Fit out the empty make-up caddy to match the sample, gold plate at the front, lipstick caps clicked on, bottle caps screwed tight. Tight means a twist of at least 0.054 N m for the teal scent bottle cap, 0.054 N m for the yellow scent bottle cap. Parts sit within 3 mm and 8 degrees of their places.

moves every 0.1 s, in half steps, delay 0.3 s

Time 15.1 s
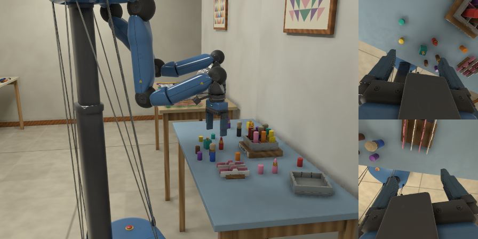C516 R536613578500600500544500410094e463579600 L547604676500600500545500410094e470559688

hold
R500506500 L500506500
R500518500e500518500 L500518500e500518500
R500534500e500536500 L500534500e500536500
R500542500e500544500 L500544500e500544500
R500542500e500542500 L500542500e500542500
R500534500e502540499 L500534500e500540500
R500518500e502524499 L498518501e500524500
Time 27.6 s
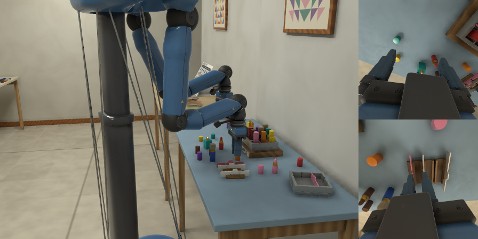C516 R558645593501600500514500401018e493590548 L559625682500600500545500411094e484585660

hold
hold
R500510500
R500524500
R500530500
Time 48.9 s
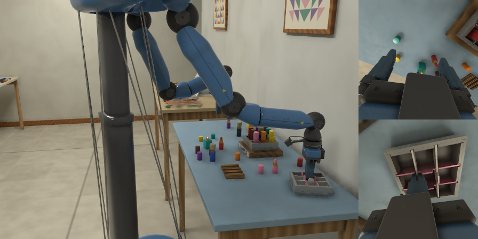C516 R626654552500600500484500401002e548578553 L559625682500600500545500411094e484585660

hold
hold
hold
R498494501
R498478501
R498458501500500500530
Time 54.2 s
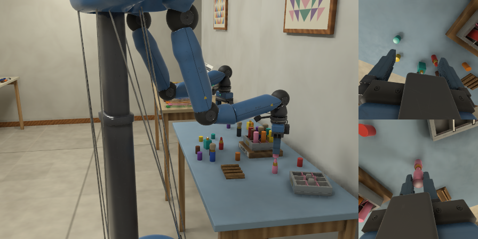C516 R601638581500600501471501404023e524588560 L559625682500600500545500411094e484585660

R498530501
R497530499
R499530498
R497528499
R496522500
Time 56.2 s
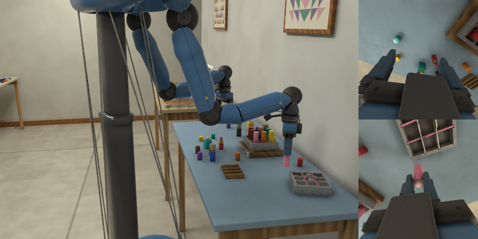C516 R607631559500600500472500404023e528587556 L559625682500600500545500411094e484585660

R513516454
R507512479
hold
hold
hold
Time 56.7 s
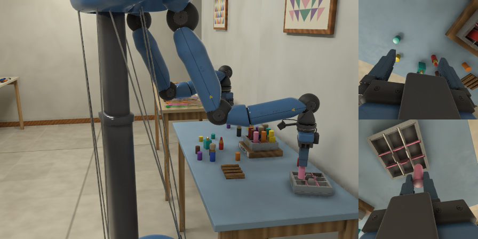C516 R614634539500600500471500404023e535584550 L559625682500600500545500411094e484585660

hold
hold
R500512500
R500528500
R500540500
R500544500500500500514
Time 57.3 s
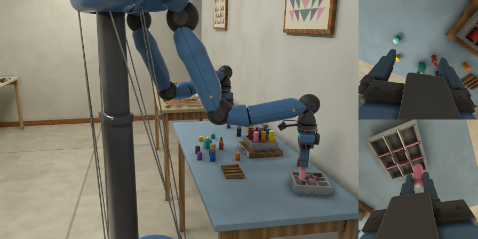C516 R614634539500600500472500404023e535584550 L559625682500600500545500411094e484585660

R500532500500500500506
R500516500
hold
R498500501
hold
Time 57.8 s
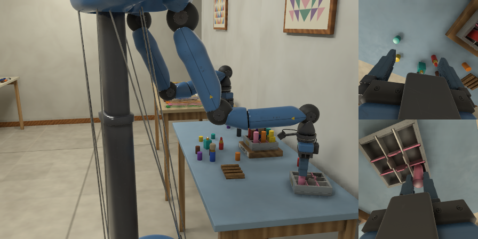C516 R614643539500600500472500404023e535584550 L559625682500600500545500411094e484585660

R500500500
hold
hold
hold
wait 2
R498498501
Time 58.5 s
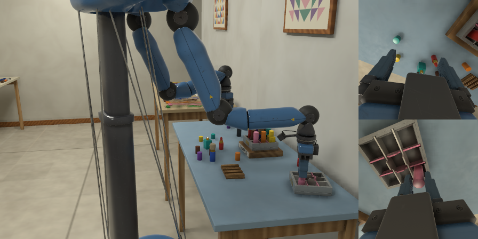C516 R614645539500600500472500404029e535584550 L559625682500600500545500411094e484585660

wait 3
R500476500
R497452504500500500513
R486436522
R472434547
R456454575
R442482597
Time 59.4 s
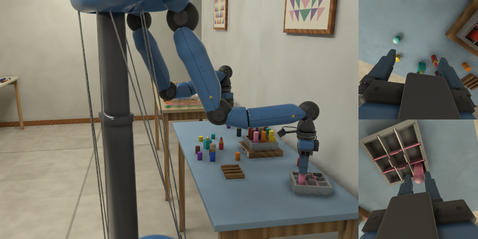C516 R614639539500600500472500404029e535584550 L559625682500600500545500411094e484585660

R436498607
R435502609
R435502609
R435500609
R433500610
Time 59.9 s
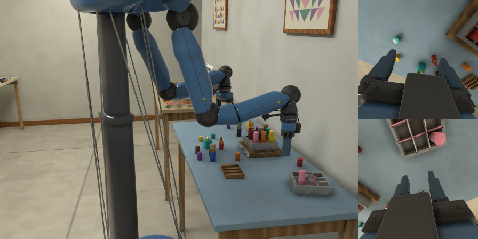C516 R602629560500600499472499404042e523588556 L559625682500600500545500411094e484585660

R433504610
R435518609
R437536608
R438562606503502501500
R442578597
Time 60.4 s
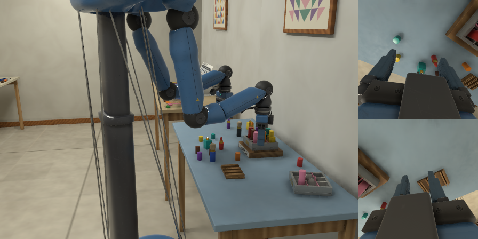C516 R584630590500600499472499404042e513590559 L559625682500600500545500411094e484585660

R457572572
R473552546
R486528522
hold
hold
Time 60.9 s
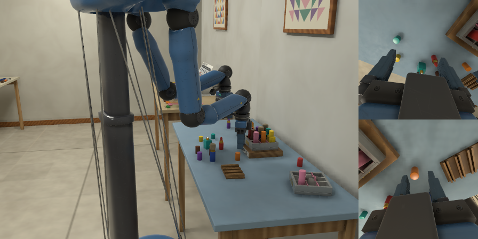C516 R569645616500600499471499404042e510590562 L559625682500600500545500411094e484585660

hold
R499512498
R499524498
R500532500
R500534500500500500472
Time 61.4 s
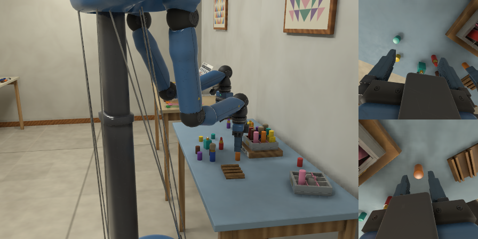C516 R567649619500600500471500404042e510590562 L559625682500600500545500411094e484585660

R500524500
R500510500
R500504500
hold
hold
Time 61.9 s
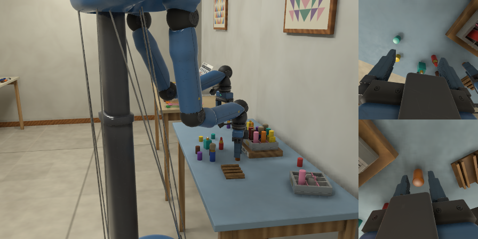C516 R567656619500600500471500404042e511590563 L559625682500600500545500411094e484585660

hold
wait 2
R502478499
R509456496
R528434484
R552418475
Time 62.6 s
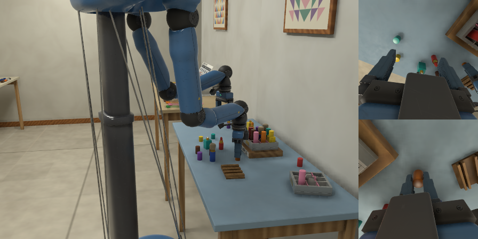C516 R567657619500600500471500404023e511590563 L559625682500600500545500411094e484585660

R577410463
R597408453
R605408451
R607410450
R601428451
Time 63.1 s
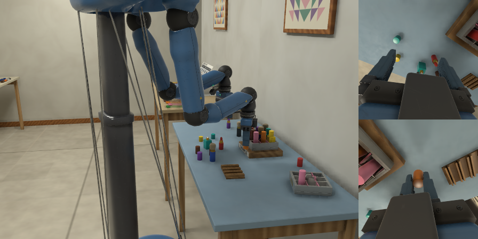C516 R578638613500600501471501404023e515589564 L559625682500600500545500411094e484585660

R589450455
R564484467
R541508480
R518512491
hold
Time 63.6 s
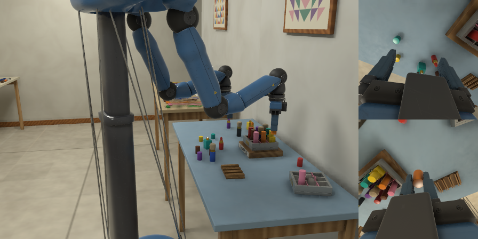C516 R605618600499600500471500404023e536583569 L559625682500600500545500411094e484585660

R500500500
hold
R500500500
B503503507
B509509519
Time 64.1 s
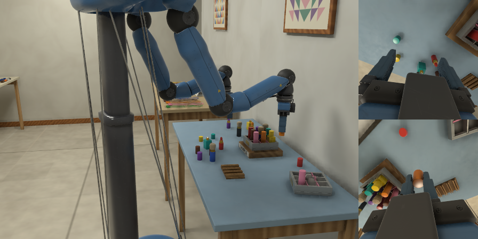C516 R611619597500600500471500404023e539581569 L559625682500600500545500411094e484585660

B515516532
B519523544
B523528554
B527532561
B529534567
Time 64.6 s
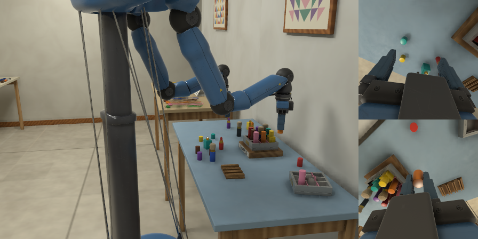C516 R612619609500600501476501403023e542581578 L555624690500600501550501413094e482585666

B529536569
B529535569
B528533566
B525530560
B522527551
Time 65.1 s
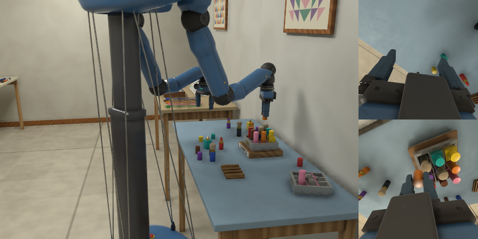C516 R609619662500600500497500400023e547581620 L536625730500600500567500426094e468585691

B518521541
B512514529
B506507516
hold
hold
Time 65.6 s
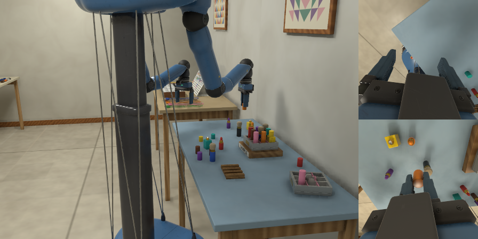C516 R592619719500600499520499402023e543581658 L505625767500600499582499443094e451585711

hold
hold
hold
hold
hold
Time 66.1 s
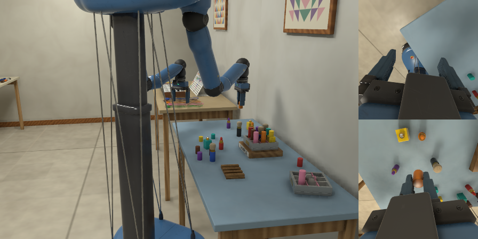C516 R589619723500600500523500403023e542581662 L502624769500600500584500446094e448585713

hold
hold
R512522497
R525546497
R548550493
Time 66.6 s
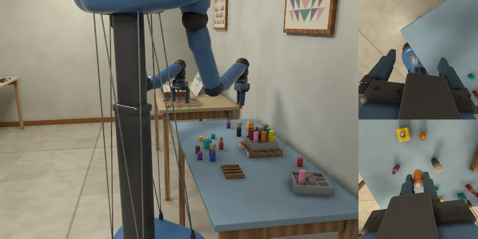C516 R589619724500600500523500403023e542581663 L501625770500600500584500446094e448585713

R566544490
R565542488
R555542489
R534536492
R514526497
